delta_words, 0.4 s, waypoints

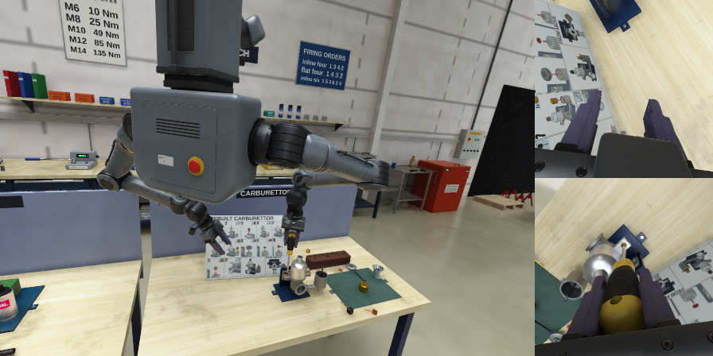R 150 551 946, 0 100 0, -97 0 22, 34. L -138 606 961, 58 81 9, -30 31 -90, 50. Base. Camera 841, 2 27 96, 100 -9 0

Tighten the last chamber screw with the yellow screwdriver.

R up 2 cw 6 close 34 L right 0 B500500500
